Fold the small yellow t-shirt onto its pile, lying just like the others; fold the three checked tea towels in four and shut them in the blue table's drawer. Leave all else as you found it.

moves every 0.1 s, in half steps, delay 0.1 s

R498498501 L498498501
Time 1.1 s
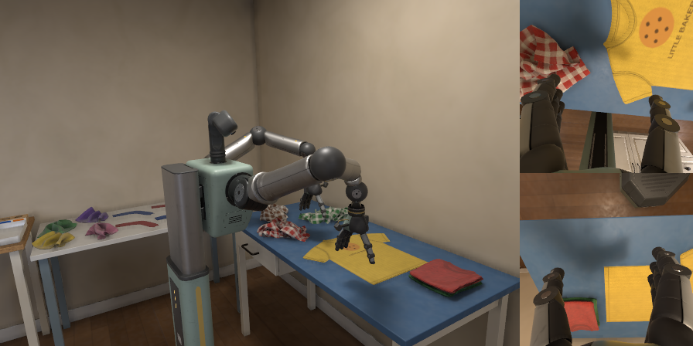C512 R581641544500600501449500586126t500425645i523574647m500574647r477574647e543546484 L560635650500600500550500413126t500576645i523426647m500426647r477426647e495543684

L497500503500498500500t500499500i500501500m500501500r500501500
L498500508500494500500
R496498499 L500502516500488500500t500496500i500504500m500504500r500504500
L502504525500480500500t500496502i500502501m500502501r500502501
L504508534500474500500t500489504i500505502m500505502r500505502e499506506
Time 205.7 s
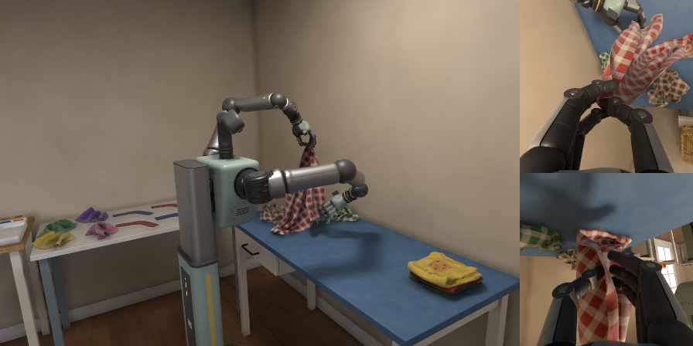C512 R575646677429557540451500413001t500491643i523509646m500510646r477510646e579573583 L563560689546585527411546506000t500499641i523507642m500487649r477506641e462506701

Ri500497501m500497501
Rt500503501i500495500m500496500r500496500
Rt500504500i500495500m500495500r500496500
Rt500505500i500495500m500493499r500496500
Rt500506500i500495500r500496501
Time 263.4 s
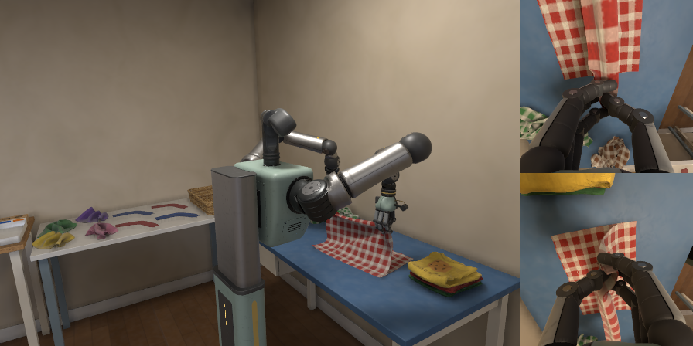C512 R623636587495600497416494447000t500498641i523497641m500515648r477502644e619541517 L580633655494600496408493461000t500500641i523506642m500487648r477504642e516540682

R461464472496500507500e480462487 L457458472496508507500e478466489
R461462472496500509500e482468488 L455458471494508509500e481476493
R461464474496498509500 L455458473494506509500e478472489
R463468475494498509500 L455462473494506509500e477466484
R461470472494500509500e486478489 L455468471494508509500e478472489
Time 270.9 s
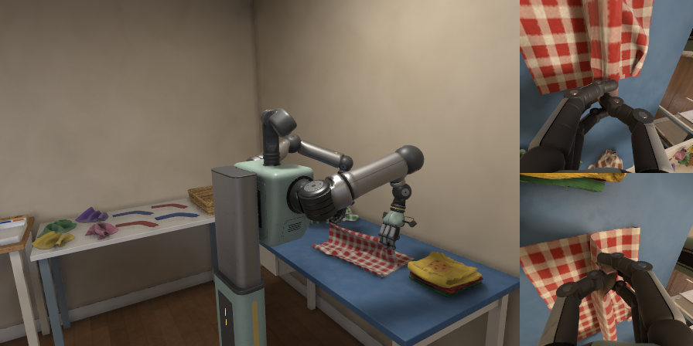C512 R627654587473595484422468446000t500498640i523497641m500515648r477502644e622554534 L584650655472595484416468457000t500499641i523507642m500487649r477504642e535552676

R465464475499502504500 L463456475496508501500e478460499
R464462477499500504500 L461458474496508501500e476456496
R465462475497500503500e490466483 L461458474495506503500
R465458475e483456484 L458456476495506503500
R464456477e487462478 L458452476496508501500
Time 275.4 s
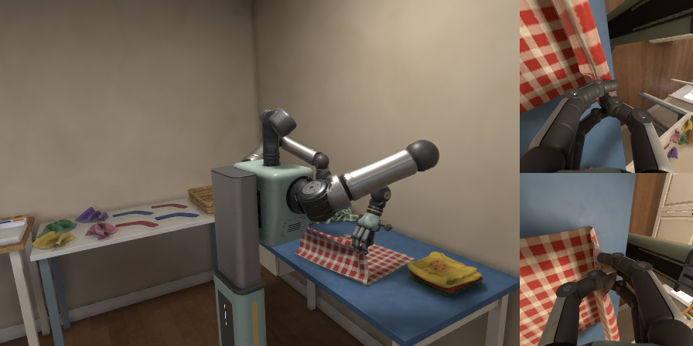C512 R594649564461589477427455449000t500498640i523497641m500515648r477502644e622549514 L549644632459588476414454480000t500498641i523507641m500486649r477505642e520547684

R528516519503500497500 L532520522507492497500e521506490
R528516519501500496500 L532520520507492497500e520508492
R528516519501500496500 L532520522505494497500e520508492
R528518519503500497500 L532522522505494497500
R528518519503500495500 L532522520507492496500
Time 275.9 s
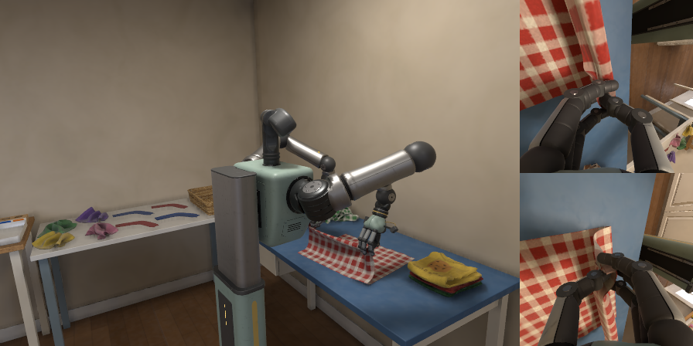C512 R602654570464591479426458448000t500498640i523497641m500515648r477502644e623551520 L559650638462590477414457472000t500498641i523507641m500486649r477505642e525549682

R529516517 L532520520507492496500
R526516519503500497500 L530520521505494497500
R526516519503500497500 L530522521505494497500
R528518519503500495500 L532522522505492497500
R528518519 L532522520505492497500
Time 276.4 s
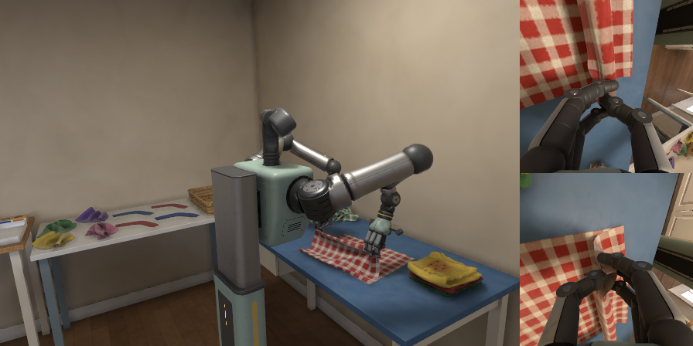C512 R610659575467592481424462447000t500498640i523497641m500515648r477502644e623554525 L568656644466592480415461465000t500498641i523507641m500486649r477505642e530553681

R527518517501500496500 L530522519505492497500
R529516517501500494500 L530522521507492497500e522510487
R528516519503500495500 L530522521507494497500
R526516519503500497500e504528519 L532520520505494495500e521524490
R527518517503500497500 L530522519505494495500e519536496
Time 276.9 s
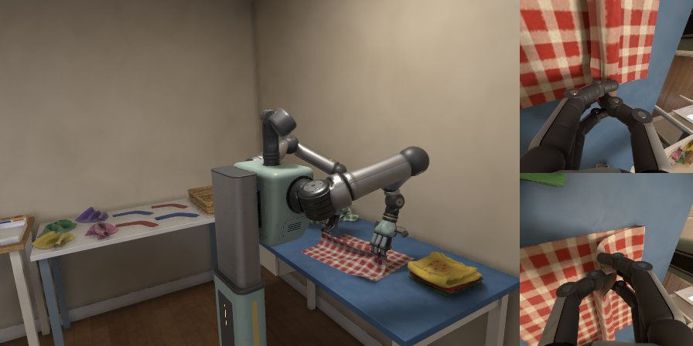C512 R618664581470594482423465446000t500498640i523497641m500515648r477502644e624558530 L577662650469593482417464457000t500498641i523507641m500486649r477505642e535557678

R526518519503500497500 L530524521505492497500
R525516516501500494500 L528522519505492497500
R522516513 L525520518505494497500
R518512512503500497500 L520514513505496497500
R514508509 L514510509
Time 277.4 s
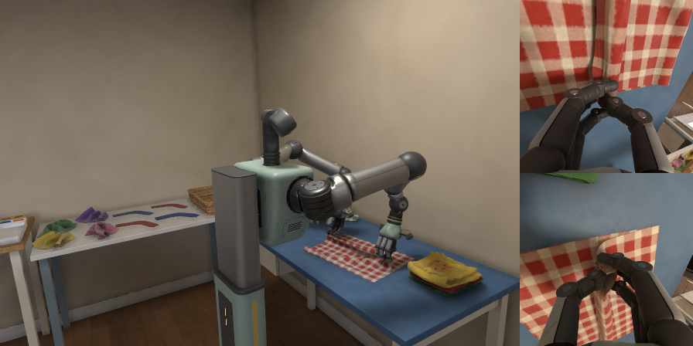C512 R625669585473595483422468446000t500498640i523497641m500515648r477502644e624562535 L585669656472595484419468451000t500498641i523507641m500486649r477505642e539563676

R509504504 L509506506502498499500
R503502503 L503504503
hold
L498500500500498500500
R499498498
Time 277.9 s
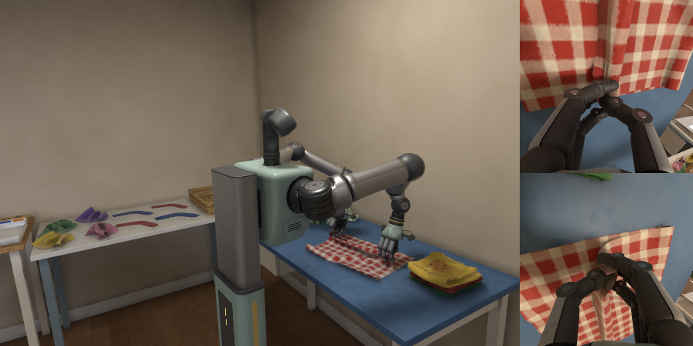C512 R627670587473595484422469446000t500498640i523497641m500515648r477502644e624562537 L587670657473595484420469449000t500498641i523507641m500486649r477505642e540564676

hold
hold
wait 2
R500500500500500502500 L501500502
R502502500497500503500 L507502506501496504500
R506504501494500507500 L515504514500492508500
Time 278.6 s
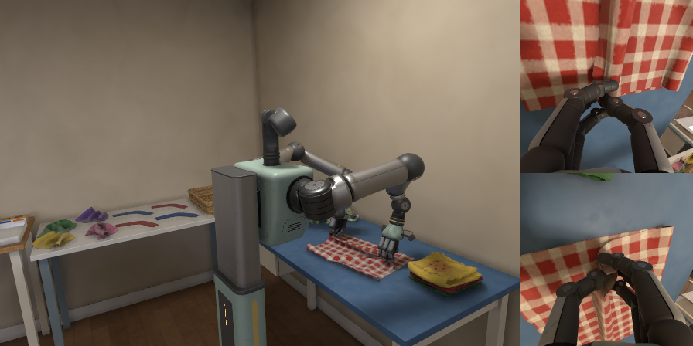C512 R628671587472595483422468446000t500498640i523497641m500515648r477502644e623563538 L588671658472595484421468448000t500498641i523507641m500486649r477505642e542565674

R509504504493500513500 L524506520500488510500
R511506505492500515500 L528508521500486510500
R511506505493500513500 L526508520500488510500
R507504504494500509500 L519504517500492508500
R502500500 L510502509501494504500
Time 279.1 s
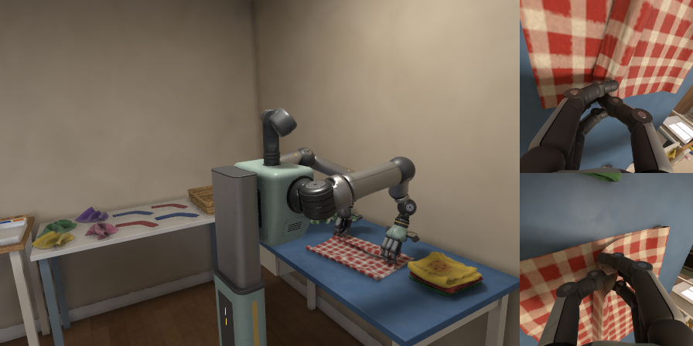C512 R631672589462590477427456449000t500498640i523497641m500515648r477502644e620568550 L595673663465592480430460440000t500498641i523507641m500486649r477505642e552572663

R499498498500500502500
L496498499
hold
hold
hold
R498498500t500513493
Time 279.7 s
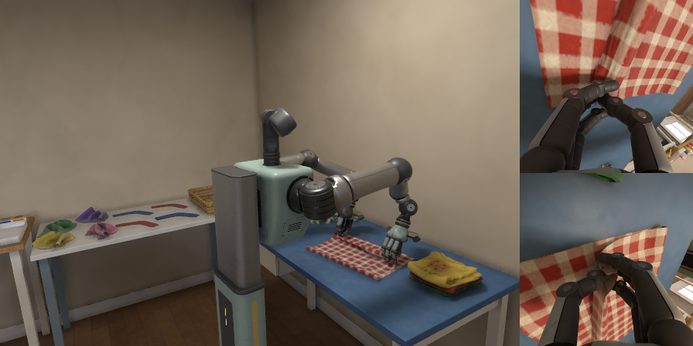C512 R631672589461589477427455449000t500498640i523497641m500515648r477502644e619568551 L596673663465591480431460439000t500498641i523507641m500486649r477505642e553573661

R500498500t500509495i500502501m500483493r500497498 L498498501t500490494i500498502m500520493r500500499
R502498500t500499501i500509504m500490497r500504501 L498498501500500498500t500502500i500490504m500512496r500492503
R502498500500500498500t500492504i500512505m500494498r500507502 L498498501t500508503i500488505m500509497r500490504
R500496500t500486504i500516504m500498498r500511502 L497498503t500513504i500485504m500504497r500486504
R500496500t500489504i500511503m500495498r500507502 L498498501502500499500i500493503m500507497r500490504
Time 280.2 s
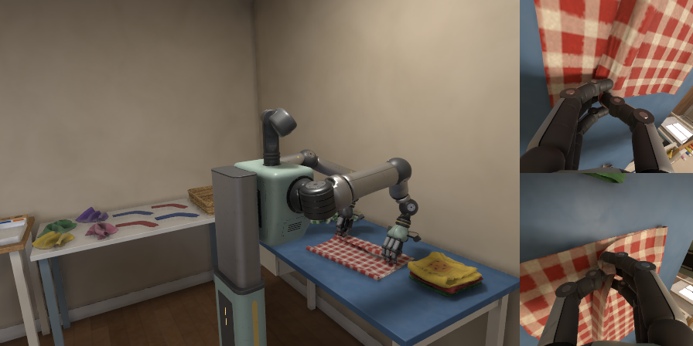C512 R632672589462589477427455449003t500492643i523507646m500513647r477508646e619568551 L596673664466592480431461439000t500504643i523496645m500488648r477496645e553573662

R502498500t500487503i500508501m500500498r500506501 L498496500t500512503i500493501m500503497r500492502
R502498500500500498500t500496501i500502500m500501500r500502500 L500496500500500498500i500497501m500502498r500497501
Rt500495500i500504500m500505500r500504500 L500498500500500498500t500506500i500494500m500496499r500496499
R500496500t500500499i500501500m500503501r500502500 L498498500500500498500t500500499i500498500m500497501r500499499
R502496500t500497499i500504500m500505500r500505500 L498498500500500498500t500501499i500495500m500494501r500496500
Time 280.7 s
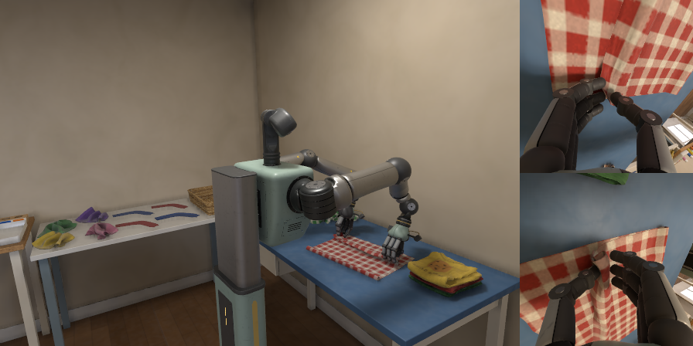C512 R633672589462590477426456449015t500482645i523515647m500515646r477515647e619568552 L597672665467593481430463439008t500515645i523489647m500490646r477489646e553573662

Rt500499500i500501500m500502500r500502500 L500498502500500498500i500498500m500497501r500498500
R500498500502500499500t500496500i500504500m500505500r500504500 L500498502502500499500t500504500i500494500m500494500r500495500
R502498500t500498500i500502500m500502500r500501500 L498498500502500499500t500501500i500498500m500498500r500498500
Rt500495500i500505500m500505500r500504500 L498496500500500498500t500504500i500495500m500495500r500495500
R500498500t500498500i500502500m500501500r500501500 L500496502500500498500t500502500i500498500m500498500r500498500
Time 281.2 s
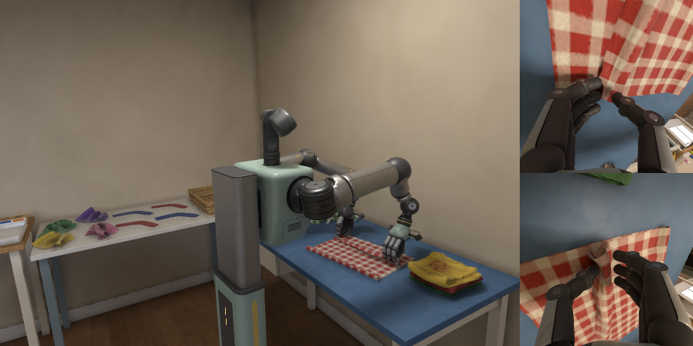C512 R634672590463590478426457448022t500479645i523519647m500519647r477519647e619568552 L598672665469593482430464438015t500517645i523484647m500484646r477484647e552572663

R502498500500500498500t500496500i500504500m500504500r500504500 L500498502500500498500t500505500i500495500m500495500r500495500
R502498500t500498500i500501500m500501500r500502500 L498498501500500498500t500502500i500499500m500499500r500499500
R500496498t500495500i500504500m500505500r500505500 L498498501500500498500t500505500i500496500m500496500r500496500
R500496498t500493500i500507500m500507500r500507500 L498498500502500499500t500507500i500494500m500493500r500493500
Rt500491500i500509500m500509500r500509500 L498498500t500510500i500490500m500490500r500490500
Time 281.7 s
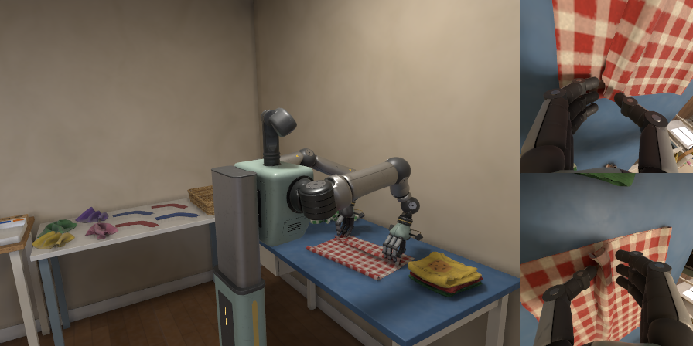C512 R635671590463591478426458448033t500474645i523524647m500525647r477524647e619568552 L598672666470594483429466438026t500523645i523479647m500479646r477479647e552572664

Lt500510500i500490500m500490500r500490500
Rt500496500
hold
hold
hold
L495498497
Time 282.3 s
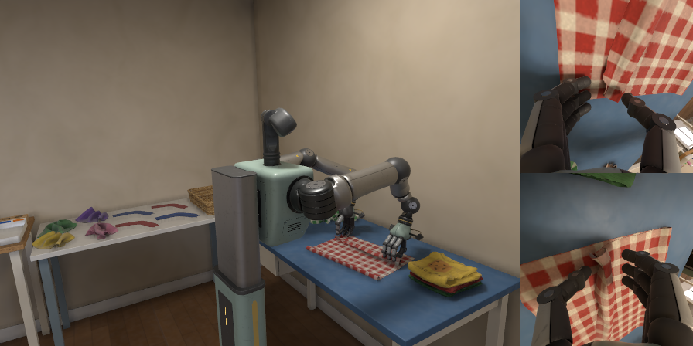C512 R635671590463591478426458448046t500468645i523531647m500531647r477531647e619568553 L599672666470594483429466438046t500533645i523469647m500469647r477469647e552572663

hold
hold
hold
R501500502503500497500 L498498500501500496500
R509500506504500493500 L501498502502500492500
R517498508507500487500 L508498510505502489500
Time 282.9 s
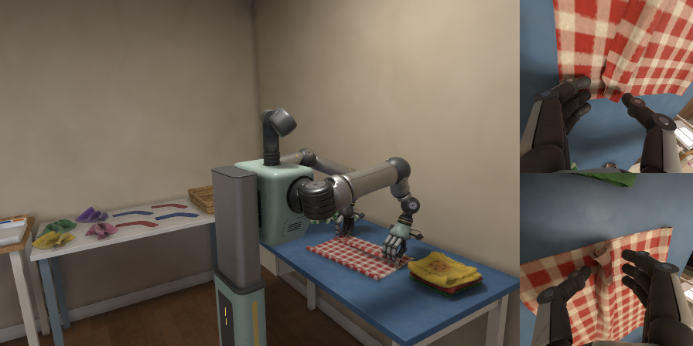C512 R636672591465591480425459447046t500468645i523531647m500531647r477531647e619568552 L599672666472594483429468438046t500533645i523469647m500469647r477469647e550571666

R525500514511500480500 L513498515509504486500
R534500520514500475500 L519496517511504480500
R540498524517500473500e512508474 L520496519511504478500
R545494525514500475500 L524492522511506480500
R547494526513500478500 L526490520508510481500e489506514
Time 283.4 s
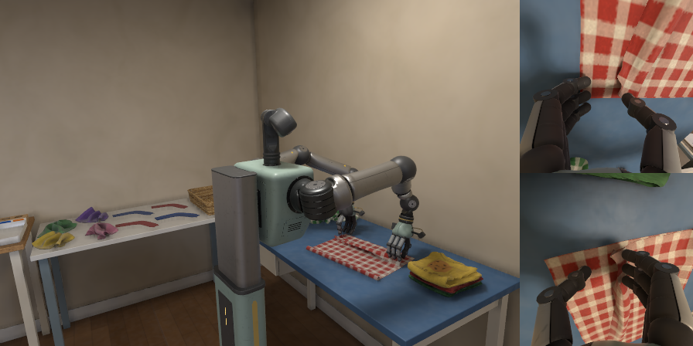C512 R645672597484598490419481444046t500468645i523531647m500531647r477531647e622567544 L604672671486599492423485439046t500533645i523469647m500469647r477469647e544568672

R547488527513500480500e502514499 L526484520508512483500e488510516
R544484523510500482500 L518480521508514485500
R528482511507502487500 L509476514507518489500
R510478500506504491500 L500474508504524493500
R502472492503504495500 L492468506501530496500
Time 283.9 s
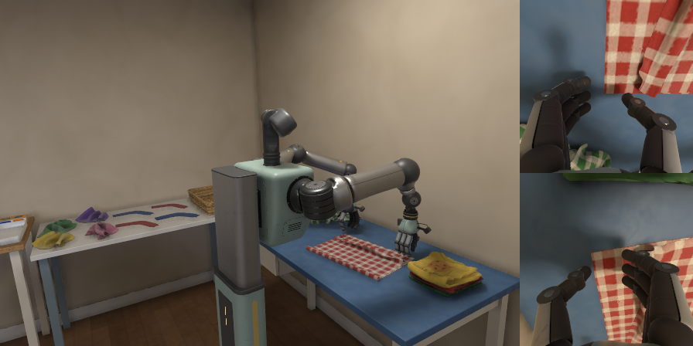C512 R657669602499600499417498444046t500468645i523531647m500531647r477531647e623566541 L610667677499600500414499450046t500533645i523469647m500469647r477469647e540566676

R499466487500504498500 L488466506500532498500
R499458485500504500500 L486462507500534500500
R496456483500506500500 L484462507500534500500
R494456482 L483460502500530500500
R492460480500504500500 L480462499500526500500
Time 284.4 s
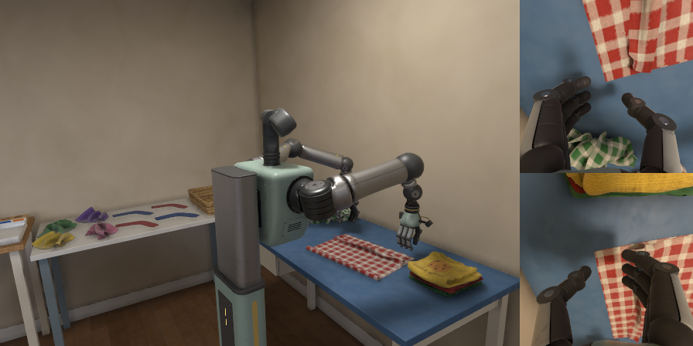C512 R657659599500600500415500448046t500468645i523531647m500531647r477531647e623560535 L607658679500600500402500478046t500533645i523469647m500469647r477469647e535558678

R493468484 L484472500500518500500
R494480490500502502500 L488482499500512502500
R495490495
hold
hold
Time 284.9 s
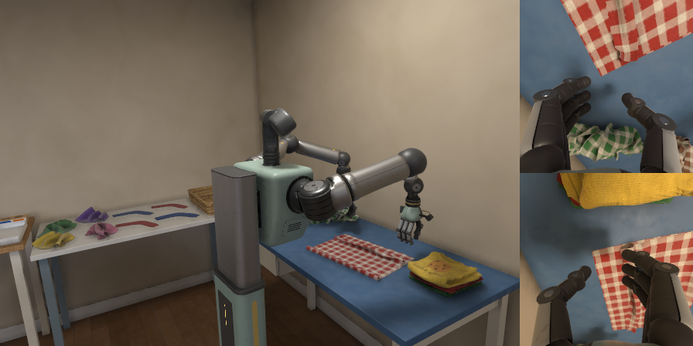C512 R656653596500600500414500449046t500468645i523531647m500531647r477531647e623557533 L604653679500600500400500491046t500533645i523469647m500469647r477469647e533555679

L496498499
hold
R498498500500502500500 L499498498500504498500
R498498501500504500500 L499498496500508498500
R497500505500506500500 L499498494500514500500
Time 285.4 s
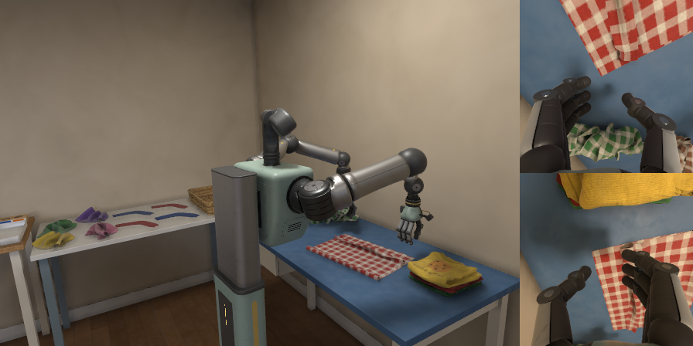C512 R656653597499600500413500450046t500468645i523531647m500531647r477531647e623558533 L604653679500600500400500493046t500533645i523469647m500469647r477469647e533555679

R496500507500510500500i500499500m500499500r500499500 L500500492500522500500
R496500509500512500500 L500500490498528500500t500499500i500501500m500501500r500501500
R494500509500514500500 L501500488498532500500
R494500509500514500500t500501500 L503500488498532500500t500497500i500502500m500502500r500502500e510508494
R494502509500514500500 L503502488500534500500t500499500i500501500m500501500r500501500
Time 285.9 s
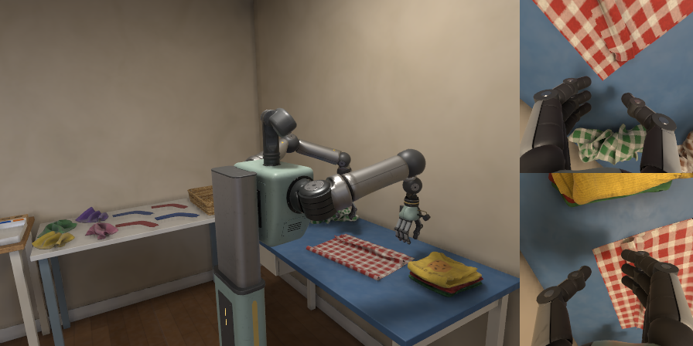C512 R655653599499600500408499461045t500468645i523530647m500530647r477531647e623559535 L605653676500600499402500519045t500532645i523470647m500470647r477470647e534554678

R496504507500514500500 L501504488500534498500
R496504507500514502500 L501504488500534498500
R494504507500514502500i500499500m500499500r500499500 L500504492498532500500i500501500
R494504507500514500500 L500504492498532500500e511514498
R497504505500514500500t500501500 L500506492500534500500t500499500m500501500r500501500e508516500
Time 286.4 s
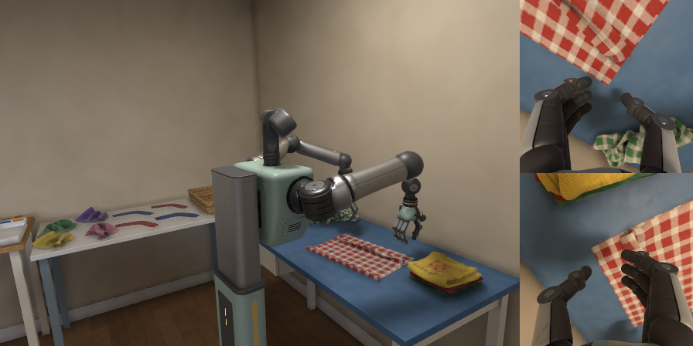C512 R654655602498600500404498473044t500468645i523530647m500530647r477530647e623561538 L606654674500600498413501549043t500531645i523471647m500470647r477470647e535555677

R497506505502514500500r500499500 L500506492500534500500i500501500e510508494
R495508505502514500500 L500506492498532500500t500496500i500502500m500502500r500502500
R495506503500514500500 L500506492498532500500t500499500i500501500m500501500r500501500
R497506503500514500500t500501500i500499500m500499500r500499500 L499506494500534498500e509510496
R497508503500514502500 L499506496500534498500m500501500r500501500
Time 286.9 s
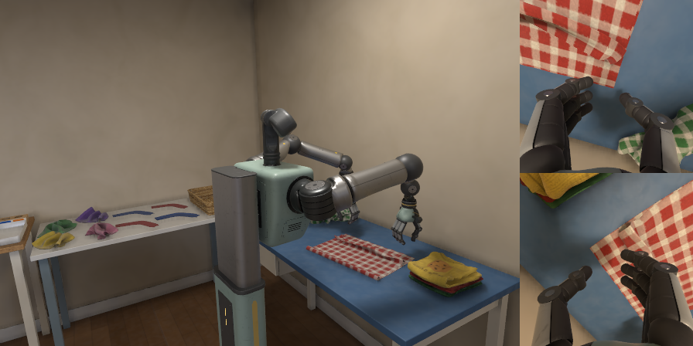C512 R654657603498600500401498486043t500469645i523529647m500530647r477529647e623563539 L606657672500600498432502574040t500529645i523472647m500472647r477472647e536556677

R498508501500514502500 L499508498498532500500
R496508501500514500500m500499500 L499508498498532500500
R498508500500514500500 L499510496498532500500e508518500
R499508498500514500500 L499510498500532500500e508524502
R499512498500514500500 L498512500500534498500
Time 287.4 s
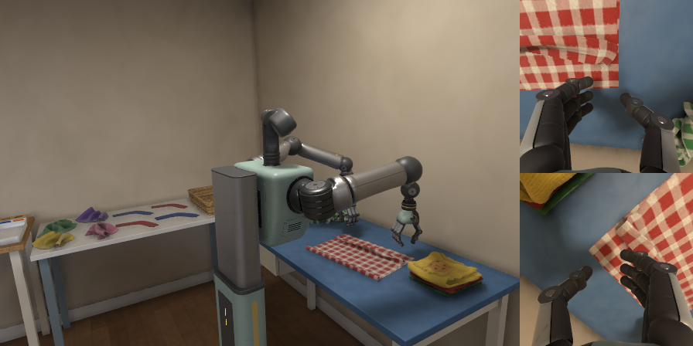C512 R654660604497600501400497501041t500470645i523529647m500528647r477529647e623566540 L607660672500600497460503592040t500530645i523472647m500472646r477472647e537559677

R496514499500512502500 L498512500499534498500
R496516499500512502500 L496516499499534498500
R496518499500512500500 L497520497498532500500e509518498
R499524498500512500500 L497524497498532500500e510530500
R499528498500512502500 L498526500499532498500
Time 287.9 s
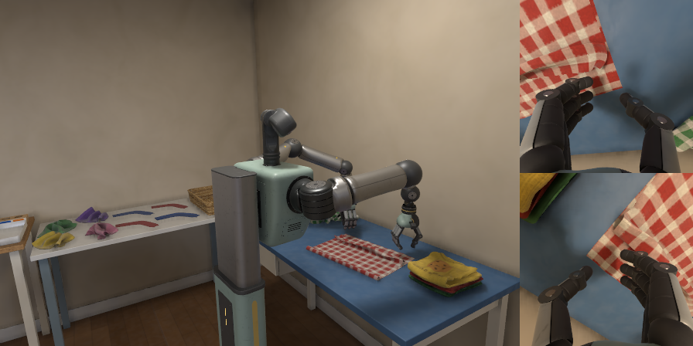C512 R654665604496600501401496511041t500470645i523529647m500528647r477529647e624570541 L606665671499600495488505599040t500530645i523472647m500472646r477472647e537562678

R499530498500510502500 L498530500500526498500
R496530499500506500500 L498530500500518498500
R499526498 L499526498e508530500
R498518500 L498520500500502500500e508532500
R496510499 L498510500
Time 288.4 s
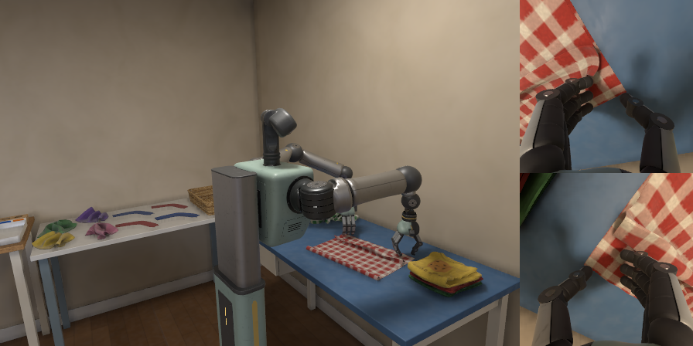C512 R654673604495600500401495516041t500470645i523529647m500528647r477529647e624575542 L607673672500600495502505600040t500530645i523472647m500472646r477472647e538568678

R497502497
hold
hold
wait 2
R498498500
L498498500
